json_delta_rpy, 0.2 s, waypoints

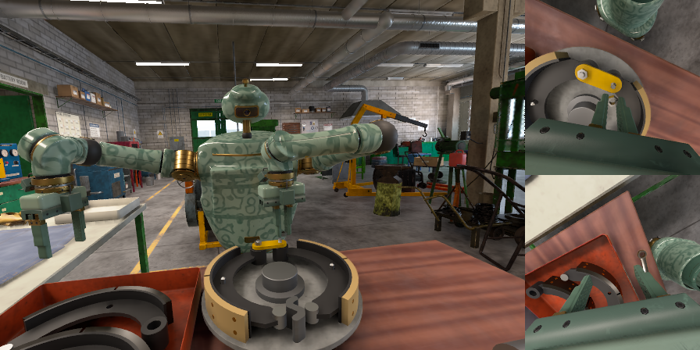R 510 -413 153, -1 -1 -100, -99 14 1, 74. L 448 85 131, 0 1 -100, -27 96 1, 16. Base. Camera 1040 13 358, -99 4 -14, 5 100 -4

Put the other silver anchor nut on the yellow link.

{"right": {"position": {"x": -0.2, "y": 0.2, "z": 0.5}, "rotation": {"roll": -0.4, "pitch": -0.8, "yaw": 0.0}}, "left": {"position": {"x": -16.5, "y": -9.2, "z": -8.0}, "rotation": {"roll": -0.2, "pitch": -0.1, "yaw": 19.1}, "grip": 0.00}, "base": {"forward": -0.1, "left": -0.2, "turn_left": 0.0}}
